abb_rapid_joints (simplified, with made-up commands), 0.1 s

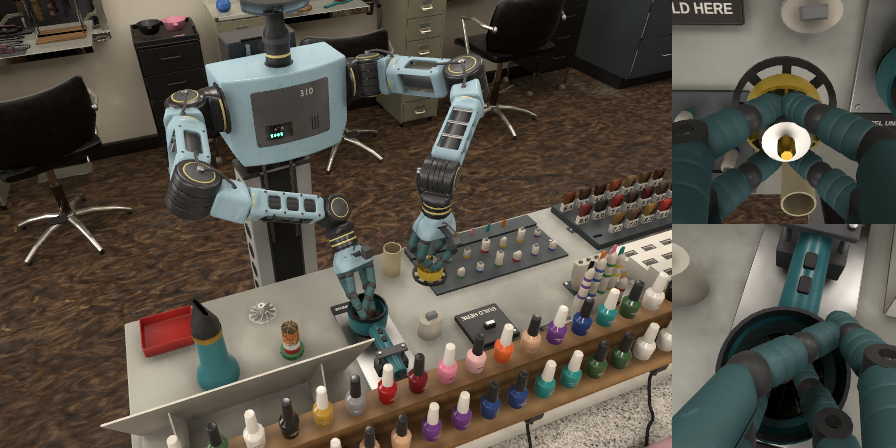R joints 86 18 -115 105 -146 69 8, 518 -6 82, 66 6 -75, 15 -99 5, 0, tips 19 23 123, 19 33 139, -19 12 140, -19 -13 140. L joints 104 30 -114 85 -76 75 -45, 530 142 157, 0 0 -100, -10 -100 0, 0, tips 20 5 128, 19 -7 129, -19 -9 129, -19 10 130. Torso joints 696. Base. Camera 1233 -399 929, -72 33 -61, 44 90 -4
T_ROB_R: MoveAbsJ [86.4,18.1,-114.6,104.6,-146.2,68.6,8.1], v10, fine, tool0;
T_ROB_R: g_MoveTo 0.0;
T_ROB_R: Set_thumb [18.5,23.1,123.1];
T_ROB_R: Set_index [18.6,32.8,139.2];
T_ROB_R: Set_middle [-18.6,12.4,140.1];
T_ROB_R: Set_ring [-18.6,-13.0,140.1];
T_ROB_L: MoveAbsJ [103.7,30.1,-113.6,84.6,-76.3,74.8,-45.3], v10, fine, tool0;
T_ROB_L: g_MoveTo 0.0;
T_ROB_L: Set_thumb [20.0,5.0,128.0];
T_ROB_L: Set_index [18.6,-7.2,129.4];
T_ROB_L: Set_middle [-18.6,-8.6,128.9];
T_ROB_L: Set_ring [-18.6,10.3,130.3];
Set_torso [696.1];
Set_base [0.0,0.0,0.0];

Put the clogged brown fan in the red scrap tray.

T_ROB_R: MoveAbsJ [84.1,12.8,-112.1,100.0,-143.5,78.5,15.6], v300, fine, tool0;
T_ROB_R: Set_thumb [18.5,28.4,119.0];
T_ROB_R: Set_index [18.6,21.9,138.5];
T_ROB_R: Set_middle [-18.6,-16.6,129.1];
T_ROB_R: Set_ring [-18.6,16.3,129.1];
T_ROB_L: MoveAbsJ [103.6,30.1,-113.7,84.8,-76.5,74.6,-45.1], v20, fine, tool0;
T_ROB_L: Set_thumb [18.0,-7.4,121.2];
T_ROB_L: Set_index [18.6,18.8,113.0];
T_ROB_L: Set_middle [-18.6,16.0,114.0];
T_ROB_L: Set_ring [-18.6,-19.4,112.3];
Set_torso [698.3];
Set_base [0.0,-0.2,0.0];
